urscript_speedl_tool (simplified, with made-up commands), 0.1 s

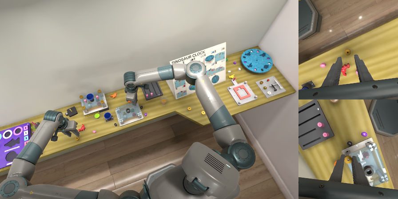R -125 1108 570, 0 100 0, -22 0 -98, 22. L -490 1111 355, 0 100 0, -100 0 -5, 38. Base. Camera 2041, -3 88 47, 100 3 0

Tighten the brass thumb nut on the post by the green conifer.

right: speedl(in_tool([0.000, 0.000, 0.000, 0.00, 0.00, 0.00]), a=5)
right: rq_move(255)
left: speedl(in_tool([0.000, 0.000, 0.000, 0.00, 0.00, 0.00]), a=5)
left: rq_move(179)
set_base([0.000, 0.000, 0.00])
